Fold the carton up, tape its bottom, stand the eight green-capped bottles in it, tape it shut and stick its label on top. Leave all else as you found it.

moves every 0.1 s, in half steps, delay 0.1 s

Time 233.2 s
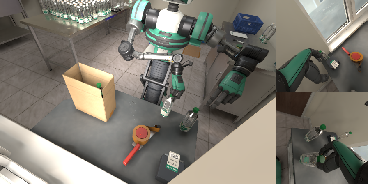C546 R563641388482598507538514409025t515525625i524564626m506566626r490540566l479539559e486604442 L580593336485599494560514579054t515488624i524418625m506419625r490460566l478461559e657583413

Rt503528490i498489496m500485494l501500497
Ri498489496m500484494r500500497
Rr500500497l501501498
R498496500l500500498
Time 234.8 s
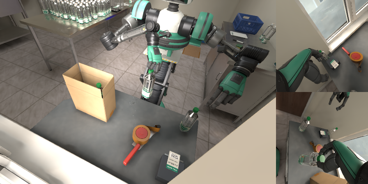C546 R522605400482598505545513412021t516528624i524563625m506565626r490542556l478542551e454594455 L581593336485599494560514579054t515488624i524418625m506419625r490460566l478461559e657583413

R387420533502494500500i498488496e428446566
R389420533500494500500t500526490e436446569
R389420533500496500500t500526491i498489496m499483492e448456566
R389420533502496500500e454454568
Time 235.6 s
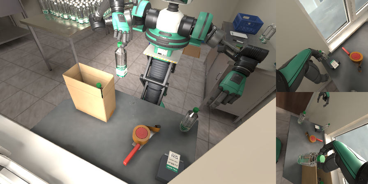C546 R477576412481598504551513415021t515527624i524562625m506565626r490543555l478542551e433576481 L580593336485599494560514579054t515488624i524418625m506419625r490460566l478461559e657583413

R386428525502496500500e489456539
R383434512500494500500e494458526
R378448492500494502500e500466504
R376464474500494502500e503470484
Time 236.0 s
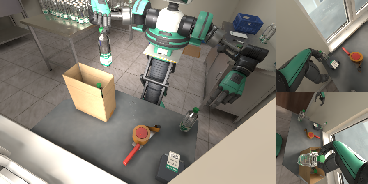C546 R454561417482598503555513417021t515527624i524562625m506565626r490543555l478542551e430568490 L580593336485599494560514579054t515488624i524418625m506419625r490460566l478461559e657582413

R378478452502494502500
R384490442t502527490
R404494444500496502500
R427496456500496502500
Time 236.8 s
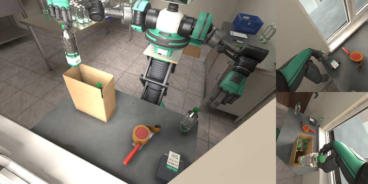C546 R419557403482598503559513421021t515528624i524562625m506565626r490543555l478542551e434559478 L580593336485599494560514579054t515488624i524418625m506419625r490460566l478461559e657583413

R502496498
R502496498
hold
hold
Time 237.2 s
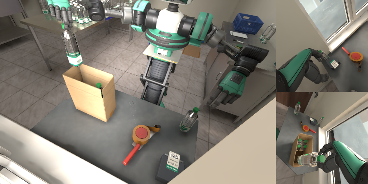C546 R419557403481598503559514421021t515528624i524562625m506565626r490543555l478542551e434559477 L580593336485599494560514579054t515488624i524418625m506419625r490460566l478461559e657583413

hold
Rt503528490i497489496m499482491
R504494500
hold
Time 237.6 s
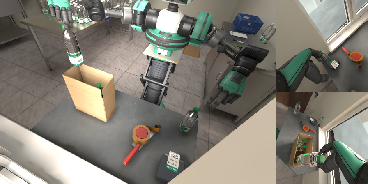C546 R419557403481598503559514421021t515528624i524562625m506565626r490543555l478542551e434559477 L580593336485599494560514579054t515488624i524418625m506419625r490460566l478461559e657583413

hold
R502496502t502530489i498487496
Rm500482491
R500510506498498500500
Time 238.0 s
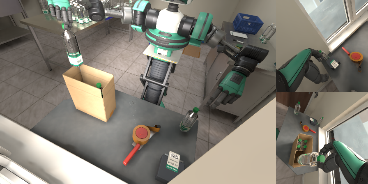C546 R419557403481598503559514421021t516528624i523562625m506564626r490543555l478542551e434559477 L580593336485599494560514579054t515488624i524418625m506419625r490460566l478461559e657583413

R497534510496496500500
R495554516496496498500
R494562520496496498500t501529489
R494564522496496498500
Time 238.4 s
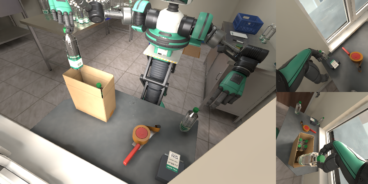C546 R419563404481598501561512421021t516527624i523562625m506564626r490543555l478542551e432564482 L580593336485599494560514579054t515488624i524418625m506419625r490460566l478461559e657583413

R494564522t501528490i498488496m499483492
R494564522
R496564520
R497570516e494518550
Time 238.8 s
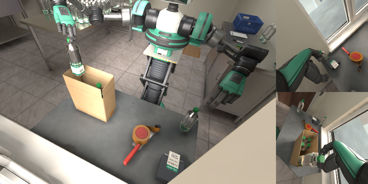C546 R418577408483598499562510422021t516527624i523562625m506564626r490543555l478542551e430572491 L580593336485599494560514579054t515488624i524418625m506419625r490460566l478461559e657583413

R497578510t501527490i498489496
R498586506
R500590504
R500590502500500502500
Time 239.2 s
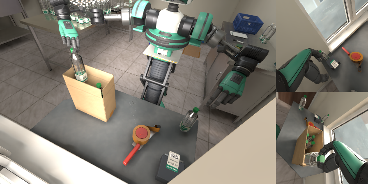C546 R417595410483599499562510422021t516527624i523562625m506564626r490543555l478542551e429577502 L580593336485599494560514579054t515488624i524418625m506419625r490460566l478461559e657583413

R502590500
R500590500t500528490i498488496
R500590502
R500590502
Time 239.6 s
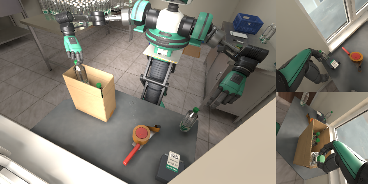C546 R417612410483599499562510423021t515527624i523562625m506564626r490543555l478542551e429580506 L580593336485599494560514579054t515488624i524418625m506419625r490460566l478461559e657583413

R500590502
R500580500502500502500
R500564502
R500546502
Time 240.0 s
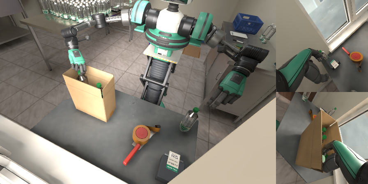C546 R418630410483599499563510423021t514528624i524562625m506565626r490543555l478542551e430584508 L580593336485599494560514579054t515488624i524418625m506419625r490460566l478461559e657583413

R498534502
R498524504
hold
hold
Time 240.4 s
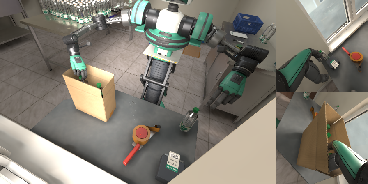C546 R418638410483599500563511423021t514528624i524562625m506565626r490543555l478542551e431586507 L580593336485599494560514579054t515488624i524418625m506419625r490460566l478461559e657583413

hold
R498502504t501514496i499494498m500490496
Rt500501500i500499500m500499500
Rt500499500i500501500m500501500
Rt500499500i500502500m500501500
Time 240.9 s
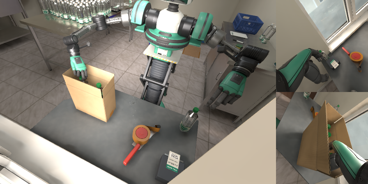C546 R418638410483599500563511423022t514527625i524563625m506566626r490543555l478542551e431586507 L580593336485599494560514579054t515488624i524418625m506419625r490460566l478461559e657583413

Rt500498499m500501499
Rt500497499i500502499m500502499
Rt500491500i499509500m500508499r500498504l500499503
Rt500484500i500516500m500514499
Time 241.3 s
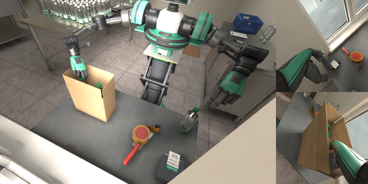C546 R418638410483598500563511423027t515526624i524566625m506569626r490543556l478542551e431586507 L581593336485599494560514579054t515488624i524418625m506419625r490460566l478461559e657583413

Rt500480500i499519499r500498507l501498506
Rt500478500i500509500m500506500r500500504
Rt500478499i500502500m500501500r500500504l500500503
Rt498481499i500497501l500500502
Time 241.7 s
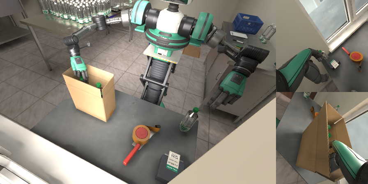C546 R418638410483599500563511423050t517518624i523584625m506582625r490541562l479539556e431587507 L581594336485599494560514579054t515488624i524418625m506419625r490460566l478461559e657583413

R493498507t497483498r500500502l500500502
Ri500499500r500500502
Rt496488499
R494498505500500502500t495490499r500499501
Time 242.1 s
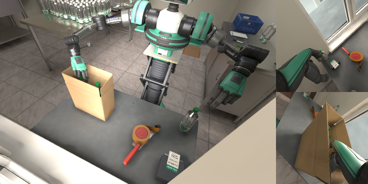C546 R418639410483598499562510423058t518509624i523581626m506582625r490541565l478539559e431586508 L581593336485599494560514579054t515488624i524418625m506419625r490460566l478461559e657583413

Rt495491499
Rt495493498
Rt494494498
Rt494495498
hold
Rt493495499
Rt493496499
Rt493497499
hold
Rt495497499
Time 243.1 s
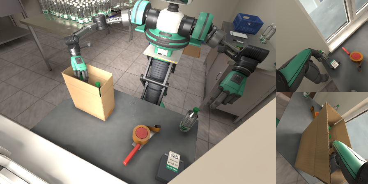C546 R418638410482598500562511422055t515511623i523581625m506582625r490540566l478539559e431586508 L581593336485599494560514579054t515488624i524418625m506419625r490460566l478461559e657583413

R496498504
hold
R496498502t496497499
R496496500
R499480494t497498500
R501456484t497498500e497488484
R504430476
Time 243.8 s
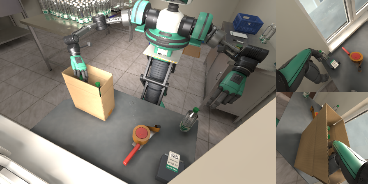C546 R418635409482598499562511422056t512511623i523581625m506582625r490540566l478539559e430586506 L580593336485599494560514579054t515488624i524418625m506419625r490460566l478461559e657583413

R507410468t501501501
R508396473t503502501
R509386483
R531402487500498496500t503501501
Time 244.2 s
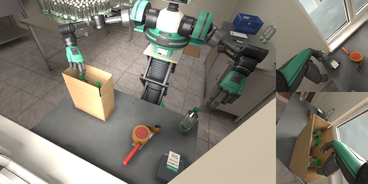C546 R419618404482598499562511423055t513512624i524581625m506582625r490540566l478539559e430583501 L580593336485599494560514579054t515488624i524418625m506419625r490460566l478461559e657583413

R568434478499496492500
R603468464499492488500
R620490458499490488500
R626502454499490486500e510514457
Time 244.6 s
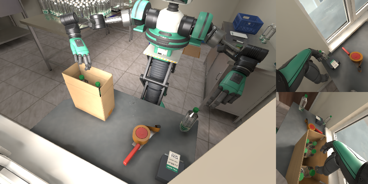C546 R437606398488599498566506426054t515512624i524581625m506582625r490540566l478539559e431583493 L580593336485599494560514579054t515488624i524418625m506419625r490460566l478461559e657583413

R626506454499490486500e512514455
R624504454499490486500
R624504456499490486500
R624504456499490486500
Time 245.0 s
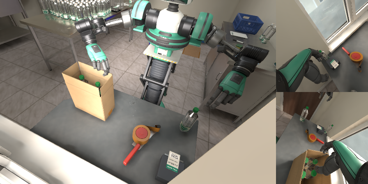C546 R459607390496600497571501430054t515512624i524581625m506582625r490540566l478539559e433585486 L580593336485599494560514579054t515488624i524418625m506419625r490460566l478461559e657583413

R626504454499492486500
R626506456497492488500
R626508458497490488500
R626510462499490490500e539512441
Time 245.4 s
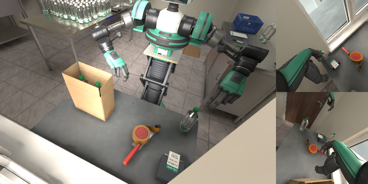C546 R485608381505600497575494434054t515512624i524581625m506582625r490540566l478539559e439589473 L580593336485599494560514579054t515488624i524418625m506419625r490460566l478461559e657583413

R629512467499490492500
R631514471497490494500
R631518475496490496500
R628520476498490496500
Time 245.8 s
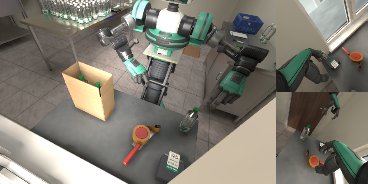C546 R511611374511599496579489440054t515512624i524581625m506582625r490540566l478539559e448592461 L580593336485599494560514579054t515488624i524418625m506419625r490460566l478461559e657583413

R630520477498490498500
R630518477496490498500
R630518477496490498500e573500448
R630520477496490496500e578498450
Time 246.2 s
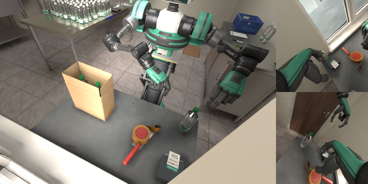C546 R537615370513599496583488446054t515512624i524581625m506582625r490540566l478539559e461594449 L580593336485599494560514579054t515488624i524418625m506419625r490460566l478461559e657583413

R630520477496490496500e584496455
R630520477498490496500
R630518477496490498500e594476460
R630520477496490498500e589452461
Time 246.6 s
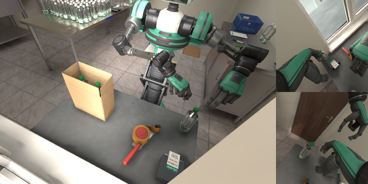C546 R563619365515599497586485452054t515512624i524581625m506582625r490540566l478539559e478593440 L580593336485599494560514579054t515488624i524418625m506419625r490460566l478461559e657583413

R628518476496490496500e593438466
R606528479498492496500e590450477
R567544486e563474491
R527546492
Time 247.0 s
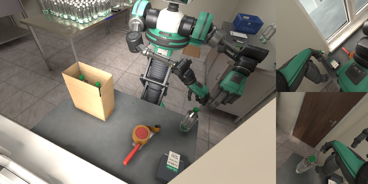C546 R588625361517599497589483458054t515512624i524581625m506582625r490540566l478539559e500582432 L581593336485599494560514579054t515488624i524418625m506419625r490460566l478461559e657583413

R504526496498500500500
hold
hold
R498500500
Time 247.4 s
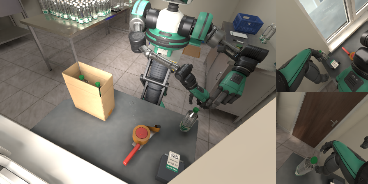C546 R589629361517598496589483459054t515512624i524581625m506582625r490540566l478539559e502583433 L580593336485599494560514579054t515488624i524418625m506419625r490460566l478461559e657583413

hold
hold
R498500500 L500500500
hold
R498500500
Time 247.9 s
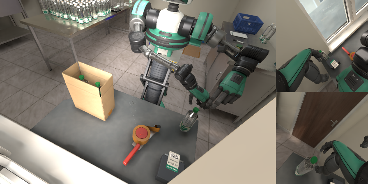C546 R589629361517598496589483458054t515512624i524581625m506582625r490540566l478539559e502583433 L581593336485599494560514579054t515488624i524418625m506419625r490460566l478461559e657583413

hold
hold
R506524502500498500500t500505500i500494500m500494500
R512550505t500511500i500489500m500489500 L500500500
R515566507500496500500t500512500i500488500m500488500
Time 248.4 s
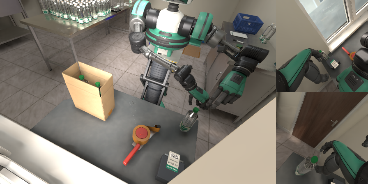C546 R589632361517598496590483459049t515514625i524578625m506578626r490540566l478539559e502584433 L581593336485599494560514579054t515488624i524418625m506419625r490460566l478461559e657583413

R516558505500496500500t500511500i500488500m500488500
R510536503t500510500i500489500m500489500
R504514502t500509500i500495500m500494500
R500502502498500500500t500500499i500500499m500499499
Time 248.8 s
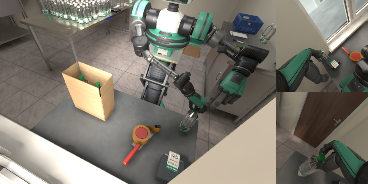C546 R592641362517598497590483461024t515525625i524564626m506565626r490540566l478539559e507590434 L581593336485599494560514579054t515488624i524418625m506419625r490460566l478461559e657583413

Rt501515495i499495498m500493496r500500499
R500502500t503527489i498487495m499486493r500500497l501500497
Rt504536484i497482494m499481491
Rt504535485r500500497
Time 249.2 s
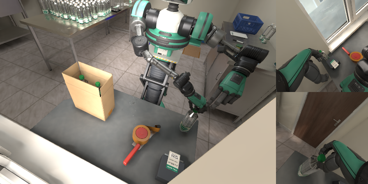C546 R591642362517598496590483461021t516528624i523563625m506566625r490540564l479539558e507590434 L581593336485599494560514579054t515488624i524418625m506419625r490460566l478461559e657583413

Rm500481492r500500497l500500498
Rl500500498
R500494500m499480491r500500497l500501498
R496468500
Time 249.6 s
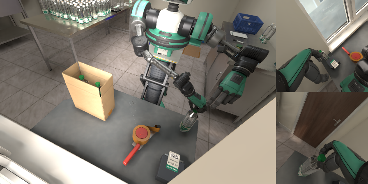C546 R591642362517598496590483461021t516529624i523563625m507566625r491540561l479540555e507590434 L581593336485599494560514579054t515488624i524418625m506419625r490460566l478461559e657583413

R484438501t503534485r499501497l500501498
R447416506500502498500e422462492
R407414510500506498500m501482492l500501498e386450497
R383418512500506500500e375446508
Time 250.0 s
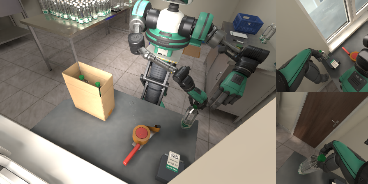C546 R585631362517598496590483460020t516528624i522563625m505564625r490541558l478541553e500586433 L581594336484599494560514579054t515488624i524418625m506419625r490460566l478461559e657583413

R378418514500506500500t502534486i499484494r500501499e384454519
R378422514500506500500e393464527
R381422512500506500500t502532487i498485495m498483492r500501499l500500499e403468534
R381422512502506500500t502531487i497487495r500501499e415474537
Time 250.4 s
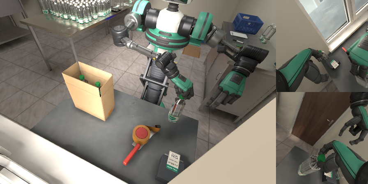C546 R561616365517598494588482456021t516528624i524562625m508565626r490542557l478541552e476577436 L580594336485599494560514579054t515488624i524418625m506419625r490460566l478461559e657583413

R378422514502506500500t502530488m498484492
R376424514502506500500t502529489m499484493r500501499
R378424514500506500500
R379422512500506500500t502530488
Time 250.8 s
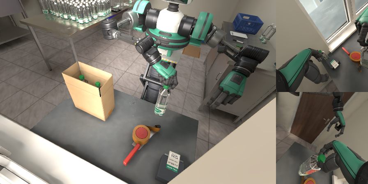C546 R538602367517598494586483452021t516528624i523562625m505565625r490543556l478541551e460573444 L581594336485599494560514579054t515488624i524418625m506419625r490460566l478461559e657583413

R380422514500506500500
R379422512500508500500e454474544
R378422514502506500500e460468543
R378420514502506500500t502531487m500483492e469468536
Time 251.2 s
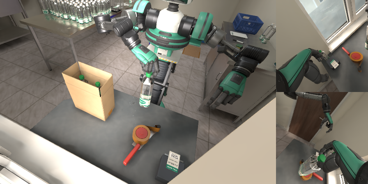C546 R514588369517598493583482448021t515528624i523562625m505565625r490543556l478541551e449569453 L581593336485599494560514579054t515488624i524418625m506419625r490460566l478461559e657583413

R380424514500506500500e475472530
R381424512500506500500e482472527
R380422514500506500500e486468523
R380426516500506500500e491470517
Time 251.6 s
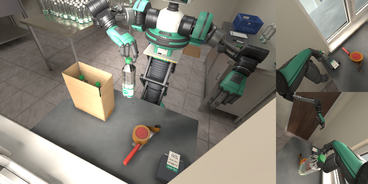C546 R490573371517598493581482445021t515528624i523562625m505565625r490543556l478541551e444563460 L580593336485599494560514579054t515488624i524418625m506419625r490460566l478461559e657582413

R380430520500508500500e493464517
R379436530500508500500
R378450544
R381468560502506500500
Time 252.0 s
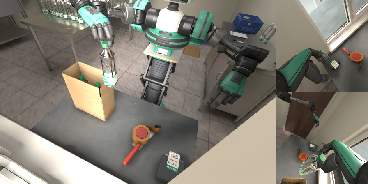C546 R466560376517598492578482440021t515528624i523562625m505565625r490543556l478541551e442557464 L581593336485599494560514579054t515488624i524418625m506419625r490460566l478461559e657582413

R384478571500506502500e474488550
R387488579500506502500e471492558
R391492581500506500500e475496556
R408494573
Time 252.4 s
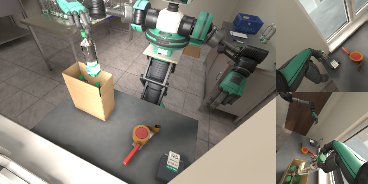C546 R442557389516598491576482437021t515528624i523562625m505565625r490543556l478541551e437555473 L580594336485599494560514579054t515488624i524418625m506419625r490460566l478461559e657583413

R429496556502504500500
R461494531
hold
R504496500t501532487i498486495
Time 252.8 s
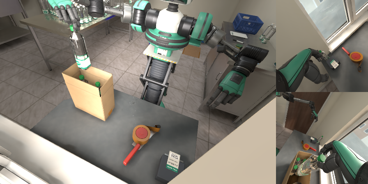C546 R430557399516598491574482435021t515528624i523562625m505565625r490543556l478541551e434555480 L580593336485599494560514579054t515488624i524418625m506419625r490460566l478461559e657583413

hold
hold
R495520512500504502500
R492544521500508504500
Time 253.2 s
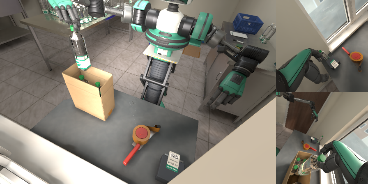C546 R430557399516598492574483435021t514528624i523562625m505565625r490543556l478541551e434555480 L581594336485599494560514579054t515488624i524418625m506419625r490460566l478461559e657583413

R490564527502510504500
R492562525502508502500
R496564524
R500566520500502500500e490524549
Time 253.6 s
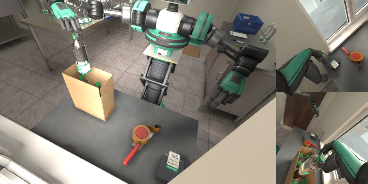C546 R428570404513599492571485431021t514528624i523562625m505565625r490543556l478541551e430562490 L580593336485599494560514579054t515488624i524418625m506419625r490460566l478461559e657583413

R503568518e492518546
R503570516
R501580512
R501588506
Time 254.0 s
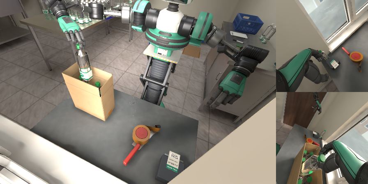C546 R428585407513599492570485431021t514528624i523562625m505565625r490543556l478541551e429566499 L581593336485599494560514579054t515488624i524418625m506419625r490460566l478461559e657583413

R500592502
R500592500
R500594502
R500594502
